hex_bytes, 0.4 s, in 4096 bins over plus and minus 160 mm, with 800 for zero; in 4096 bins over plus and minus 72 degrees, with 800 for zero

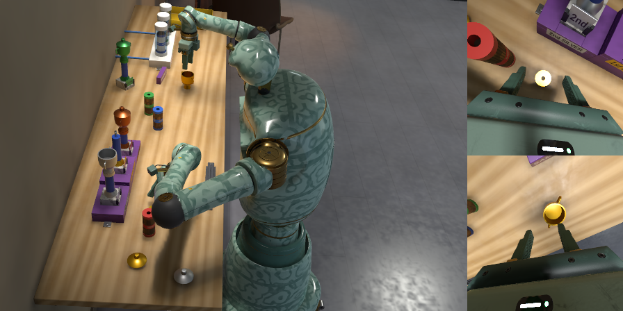R -98 1123 1963, 0 100 0, 31 1 95, 50. L -155 1217 1215, -48 87 -13, -25 1 97, 74. Base. Camera 1259, 6 63 77, 100 -9 0

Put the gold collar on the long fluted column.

8008008008008008008C67CB8048607FC80C7FD7CF800800800
